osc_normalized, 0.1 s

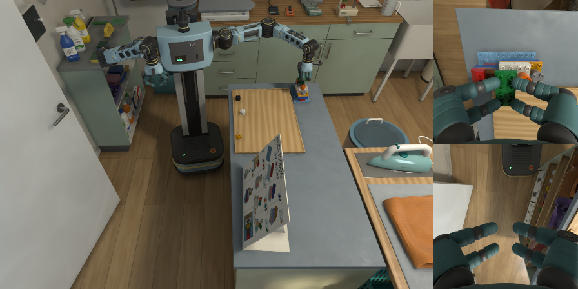R 414 -178 1146, 0 0 -100, 0 100 0, 19, tips 19 -18 109, 19 17 109, -19 17 109, -19 -17 109. L 290 684 968, 0 1 -100, 99 -16 0, 14, tips 19 15 109, 19 -15 109, -19 -15 109, -19 15 109. Base. Camera 1659 -49 2037, -66 9 -75, 16 99 -3

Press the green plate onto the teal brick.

[0.000, 0.000, 0.000, 0.000, 0.000, 0.000, 0.66, 0.000, 0.000, 0.000, 0.000, 0.000, 0.000, 0.000, 0.000, 0.000, 0.000, 0.000, 0.000, -0.002, 0.001, -0.023, 0.005, -0.002, 0.000, 1.00, 0.000, 0.000, 0.000, 0.000, 0.000, 0.000, 0.000, 0.000, 0.000, 0.000, 0.000, 0.000, 0.000, 0.000, 0.000]
